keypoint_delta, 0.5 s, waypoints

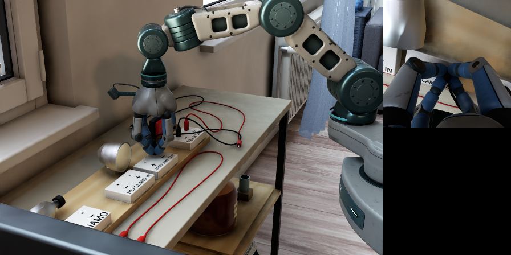R -87 514 1159, 0 100 0, 76 0 65, 7, tips 0 -14 156, 14 0 156, 0 12 154, -12 0 155. Base. Camera 576, 0 37 93, 100 0 0

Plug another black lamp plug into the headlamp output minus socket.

R499505501508500505497500495t500509495i484500491m500487493r515500492
